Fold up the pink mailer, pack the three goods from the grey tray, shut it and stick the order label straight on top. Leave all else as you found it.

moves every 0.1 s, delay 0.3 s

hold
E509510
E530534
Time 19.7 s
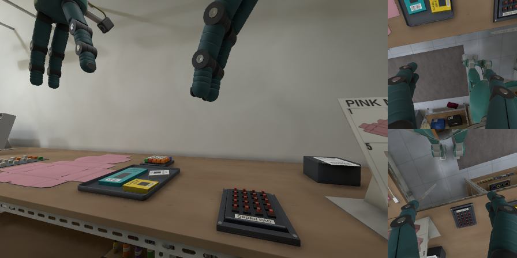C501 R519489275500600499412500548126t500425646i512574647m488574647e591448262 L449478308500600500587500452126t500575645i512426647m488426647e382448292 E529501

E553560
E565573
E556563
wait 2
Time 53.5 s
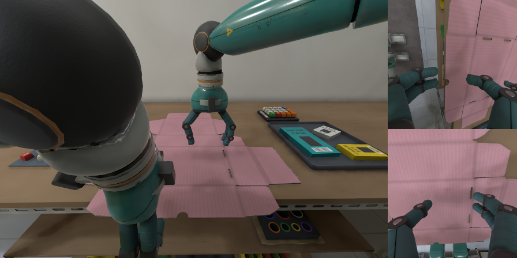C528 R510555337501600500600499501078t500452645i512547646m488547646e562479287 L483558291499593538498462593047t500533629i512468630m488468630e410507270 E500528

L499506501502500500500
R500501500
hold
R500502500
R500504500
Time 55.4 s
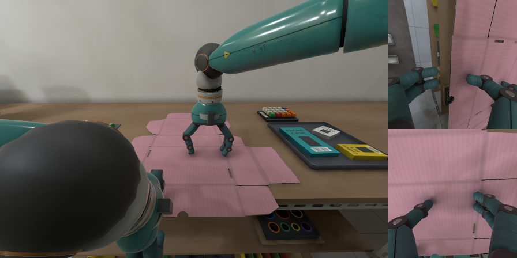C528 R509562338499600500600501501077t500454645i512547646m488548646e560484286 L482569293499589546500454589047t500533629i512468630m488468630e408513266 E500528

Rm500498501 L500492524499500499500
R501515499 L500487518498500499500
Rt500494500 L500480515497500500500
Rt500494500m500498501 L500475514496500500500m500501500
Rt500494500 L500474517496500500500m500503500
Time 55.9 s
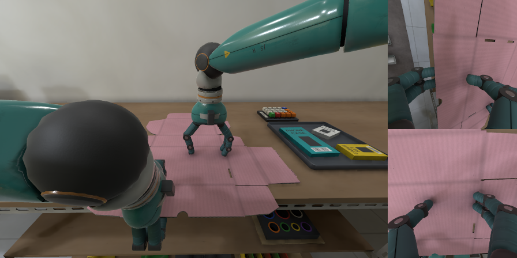C528 R510562338499600500600501501077t500453646i512547646m488547647e560484286 L482567300500589545499455589047t500533629i512468630m488468630e408511268 E500528

L500475521497500500500i500504499
L500478525i500505499m500505499e502481510
L500482528m500506499
R499516499m500500501 L500489531i500506499
L500495532m500506498
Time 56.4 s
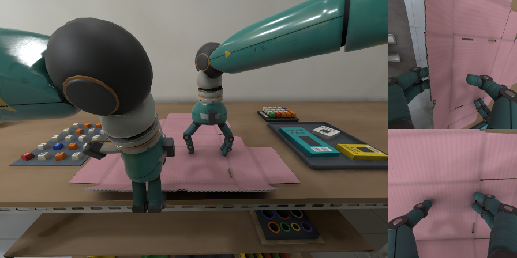C528 R510562338500600500600500500077t500452645i512547646m488546647e560484287 L482555307500592540499460592050t500532629i512465631m488465631e409503273 E500528

L500501530499500500500i500506498m500506498
Rm500500501 L500506527498500500500i500506498m500506498
Rm500501501 L500510523497500500500
L500510519496500500500m500504499
L500507513
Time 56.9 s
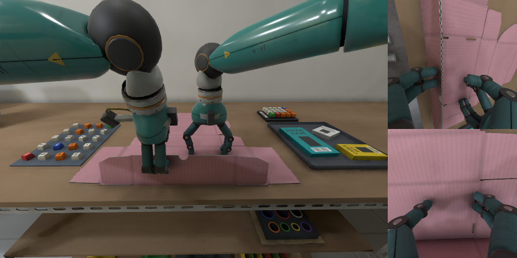C528 R510562338500600500600500500077t500452645i512547646m488546647e560484287 L482551321500592539499461592048t500532629i512467631m488468631e411498276 E500528

hold
Li500502500m500502500
Rm500501501 Lm500501500
L499502502500500500500t500502503i500497506m500497506
L499496491498500500500t500506510i500489517m500489517
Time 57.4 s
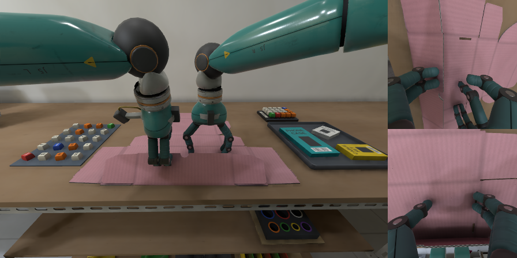C528 R510562338500600500600500500077t500452645i512547646m488546647e560484287 L482554328500594534499466594045t500533629i512470630m488470630e414498277 E500528

Rm500502501 L499491478496500500500t500510514i500489517m500488517
L499493469494500500500i500491513m500490513
Rt500494501 L498497468493501499500i500495506m500494506
L493500476495505496500m500498501
L488501485497510493500i500500497m500501497
L484502491499513490500t500501499i500502496
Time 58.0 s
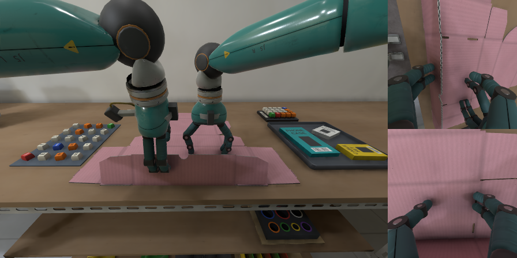C528 R510562338500600500600500500077t500452645i512547646m488547647e560484286 L482550319500596529499471596067t500542642i512457647m488457647e412497277 E500528

L482503494500514489500m500501497
L481503497500515489500
Rt500493500m500502501 L480503498500514489500
L473506499500509493500
L465509499500504497500
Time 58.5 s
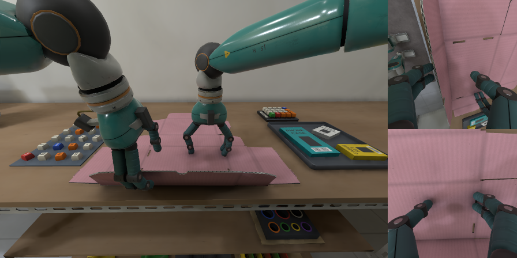C528 R510562338500600500600500500077t500453646i512547646m488547647e560484286 L477550310515596524511474596069t500544644i512457646m488457646e397498268 E500528

L461509500e474489477
L461509503e478488479
L469508511e487492487
Rm500503501 L478506519
L489504525
